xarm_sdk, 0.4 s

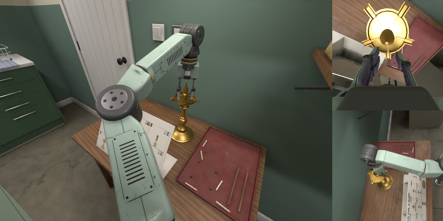R 752 237 301, 0 1 -100, 35 -94 -1, 42. Base. Camera 232 43 615, 70 40 -59, 50 -87 0
arm.set_servo_cartesian([752.2, 237.3, 300.8, -179.7, -0.4, 20.3])
arm.set_gripper_position(299)
base.move(0.0, 0.0, 0.0)

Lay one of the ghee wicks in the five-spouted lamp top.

arm.set_servo_cartesian([678.6, 176.1, 311.0, -179.7, -0.1, 14.4])
arm.set_gripper_position(115)
base.move(0.1, 0.1, 0.0)
